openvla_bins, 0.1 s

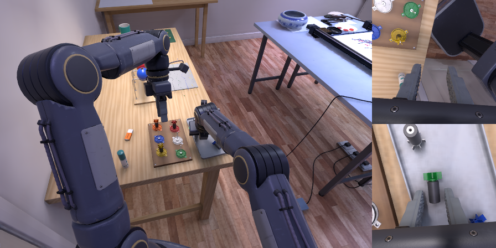R 66 53 914, -2 39 92, 100 -5 5, 29. L -78 -28 676, 5 89 45, 35 41 -84, 36. Camera 722, 0 -69 -73

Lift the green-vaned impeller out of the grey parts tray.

128 128 128 129 127 127 0 128 128 128 128 128 128 83
